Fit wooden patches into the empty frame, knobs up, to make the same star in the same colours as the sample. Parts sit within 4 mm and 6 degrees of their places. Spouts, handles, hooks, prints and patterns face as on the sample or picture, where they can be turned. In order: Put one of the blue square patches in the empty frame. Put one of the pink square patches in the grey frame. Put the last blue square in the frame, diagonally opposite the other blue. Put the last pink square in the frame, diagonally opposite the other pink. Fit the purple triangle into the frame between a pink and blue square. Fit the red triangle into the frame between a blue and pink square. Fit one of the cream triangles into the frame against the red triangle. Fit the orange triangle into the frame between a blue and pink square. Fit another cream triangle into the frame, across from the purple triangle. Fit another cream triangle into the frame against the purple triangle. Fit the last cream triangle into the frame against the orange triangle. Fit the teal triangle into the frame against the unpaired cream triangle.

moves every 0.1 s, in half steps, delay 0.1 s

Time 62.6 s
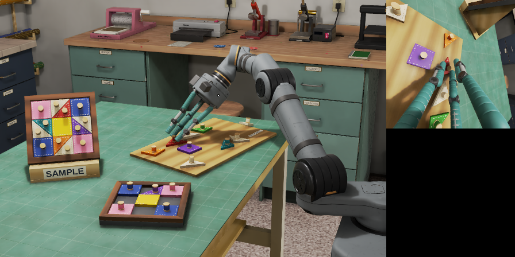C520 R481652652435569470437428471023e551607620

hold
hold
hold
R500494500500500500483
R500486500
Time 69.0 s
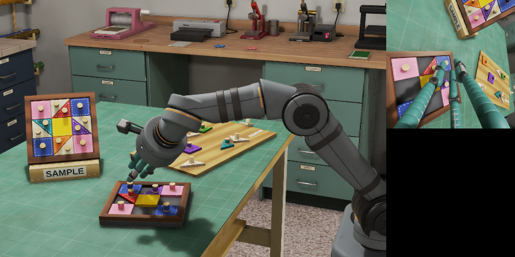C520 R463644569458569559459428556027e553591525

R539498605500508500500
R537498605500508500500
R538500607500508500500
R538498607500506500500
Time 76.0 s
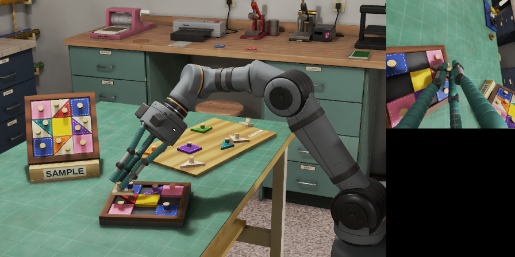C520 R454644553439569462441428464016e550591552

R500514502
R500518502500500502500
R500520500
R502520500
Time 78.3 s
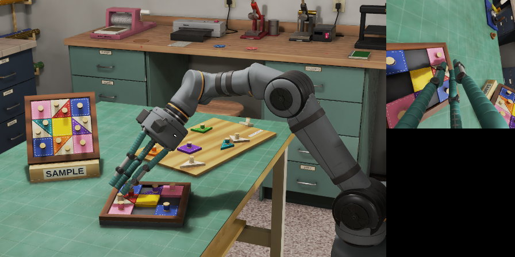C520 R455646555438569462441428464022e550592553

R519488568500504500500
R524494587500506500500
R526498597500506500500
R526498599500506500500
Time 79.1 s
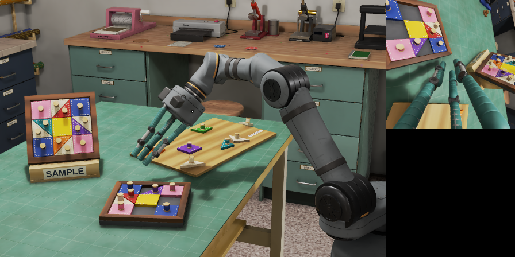C520 R465644595436569468438428469026e550594574

R526498599498506500500
R526500599498506500500
R526500597500506500500
R525500593500506500500
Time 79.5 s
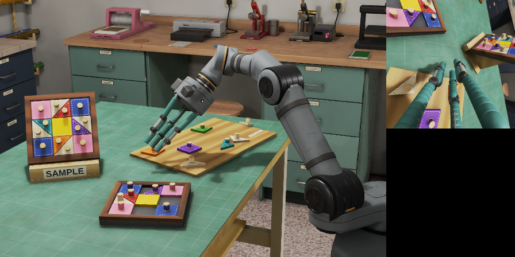C520 R471643617434569470437428472026e550597589

R520504584
R514506573500504502500
R506508552500504502500
R500506528
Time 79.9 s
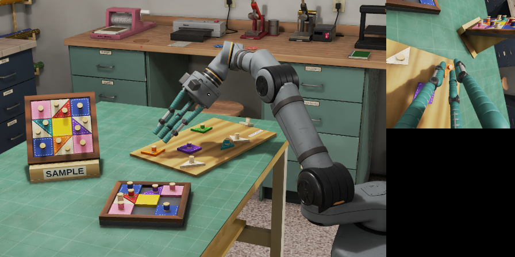C520 R474644632433569472436427474026e550600601

R496506511500502500500
R494506501
hold
R498502498
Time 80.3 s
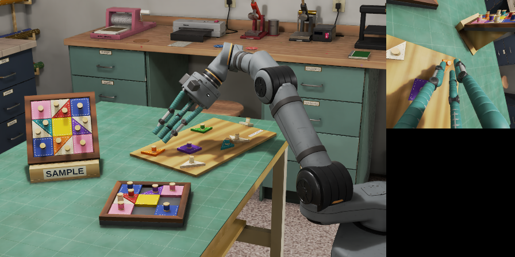C520 R473646634433569472436427475026e549601602

hold
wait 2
R496506499
R489512496502500500500
R483516495
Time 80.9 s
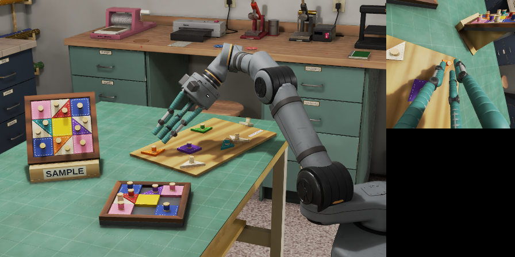C520 R472647633433569472436427475026e548601602

R481518493
R483518493
R485516494
R489510498
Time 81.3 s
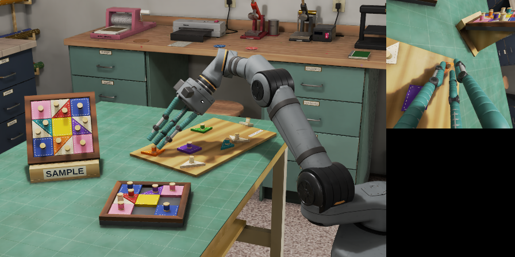C520 R468650632433569472436428474026e546603601

R494506499
hold
hold
R500500500500502500489
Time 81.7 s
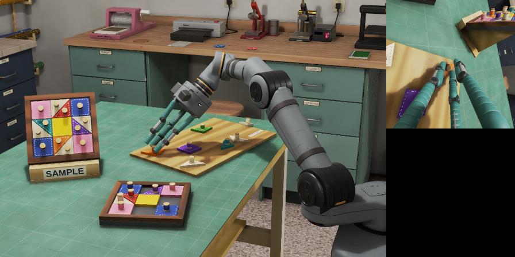C520 R467652631433569473436428474026e546603601

R500500500
hold
hold
hold
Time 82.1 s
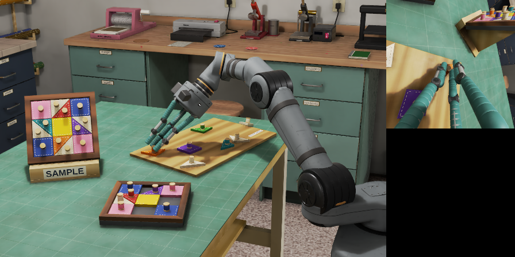C520 R467651631433569473436428475018e546603600

hold
R500494500500500500483
R500486500e498506502
R502474500e500498502
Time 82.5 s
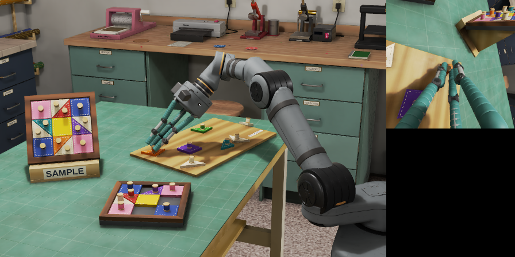C520 R467651631433569473436428475017e546604601

R501466494500502500500e503486493
R503464479500508500500e511478466
R506472463500514500500
R509482440500522500500
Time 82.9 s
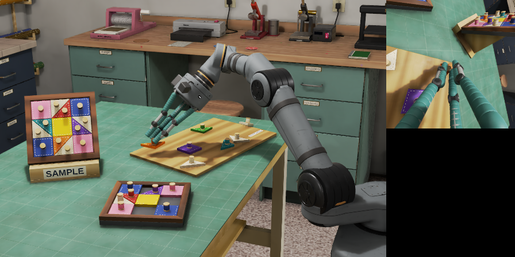C520 R468644629432569476435428478016e548599594

R510492425500530500500
R513496417502534498500
R515496415502536498500
R515496415500536498500
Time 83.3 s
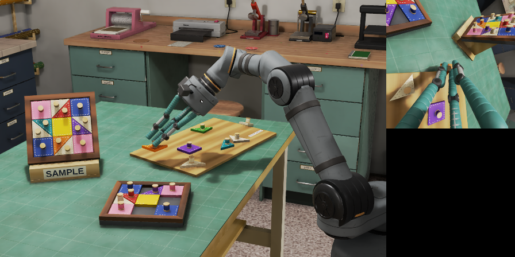C520 R470642612428569492432427493016e559590567

R513498415500534498500
R513498415502534498500
R513498415502534498500
R512498421500532498500
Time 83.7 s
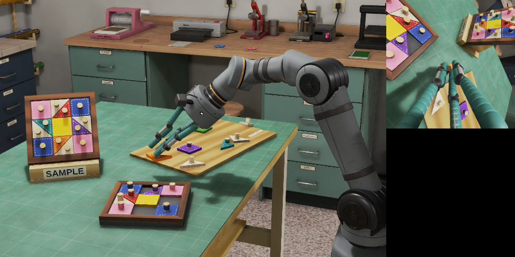C520 R474642594428569512432428511016e572582544

R509498430500530498500
R508498434498528498500
R508498434498528500500
R510498434498528500500
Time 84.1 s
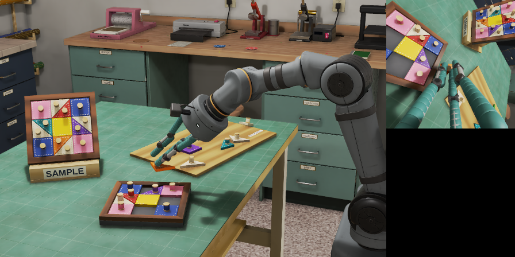C520 R476641578433569527436428526016e578579533

R511500427498530500500
R512500423500534500500
R510500425502534500500
R508502436500530500500
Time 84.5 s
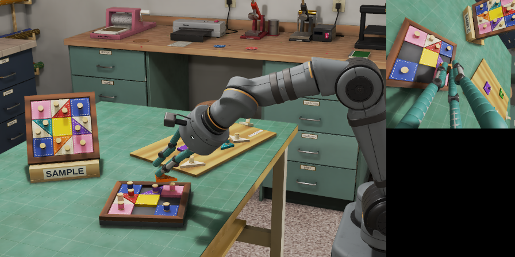C520 R479641561441569541443428540016e579581524

R507506454500522500500
R505508471500514500500
R504510485
R501508494e496494501
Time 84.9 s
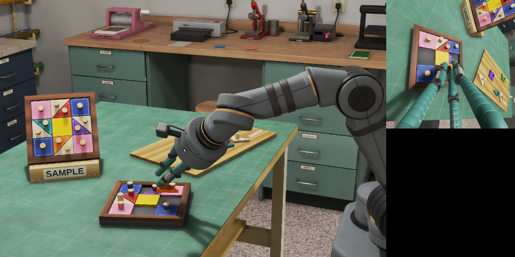C520 R480642552448569550450428547016e577582520

R500506500e497492505
R498504502e497496505
hold
hold
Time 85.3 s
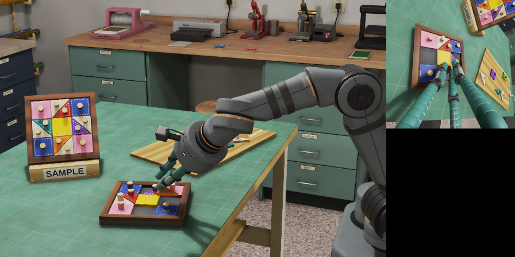C520 R480643552448569550450428547016e576581521

hold
R500506502
R500514500
R500520500500502500500
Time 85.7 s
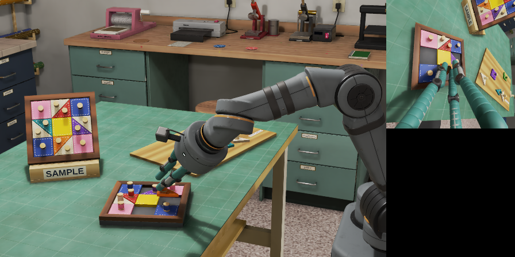C520 R480645552448569550449428547016e576582521

R500520500
R500520500
R500518500
R500514500
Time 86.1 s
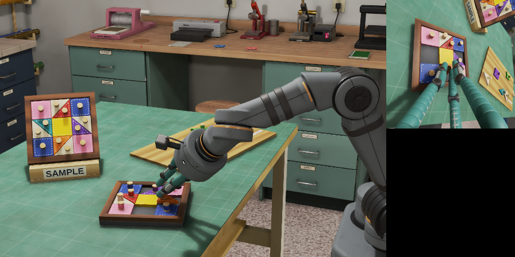C520 R480649552448569550450428548016e575582520

R500510498
R500508498
hold
R500502500
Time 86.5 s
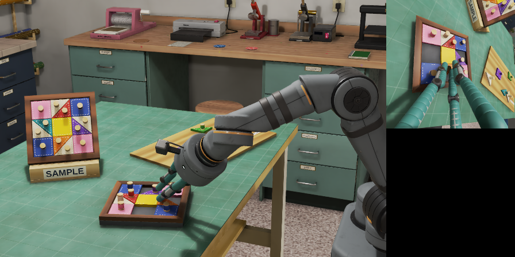C520 R480651552448569550450428548016e574583520

hold
hold
R500502500500500500510
R500502500500500500507
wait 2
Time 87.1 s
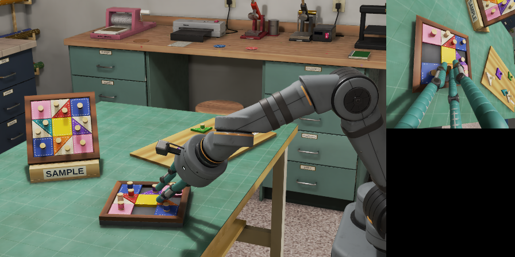C520 R480651552448569550450428548023e574583520

hold
hold
R500494500
R500488500
R500478502
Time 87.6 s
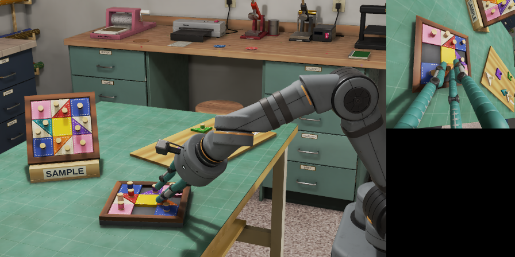C520 R480650552448569550450428548023e575583520

R503472506
R511474520
R523480541500502500504
R535488565498504500500
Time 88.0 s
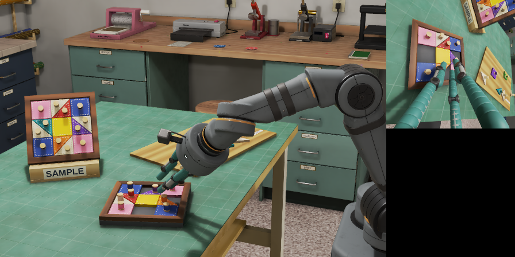C520 R483645557448569550450428548025e578581522

R544494582498504498500
R549496591500504498500
R551498593500504498500
R551498593500506498500
